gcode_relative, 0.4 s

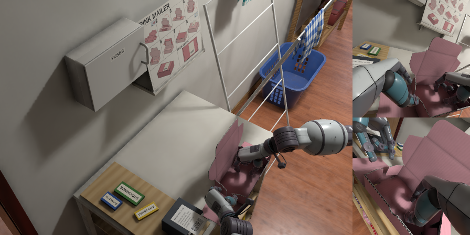R 553 -86 804, 3 0 -100, 92 39 3, 20, tips 21 30 153, 22 86 155, 9 54 93. L 543 99 864, 5 -76 -65, -100 -7 1, 29, tips 21 -25 156, 23 -92 155, 8 -57 101. Base. Camera 249 826 2094, 41 -55 -73, -80 -60 0

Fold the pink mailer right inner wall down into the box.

T1 G91 G1 X0.0 Y0.0 Z0.0 A0.0 B0.0 C0.0 S25.0
T2 G91 G1 X0.0 Y0.0 Z0.0 A0.0 B0.0 C0.0 S119.0
T2 M100 (thumb) 0.5 46.3 -22.6
T2 M100 (index) 6.9 -43.7 -20.1
T2 M100 (middle) -1.1 -80.7 14.9
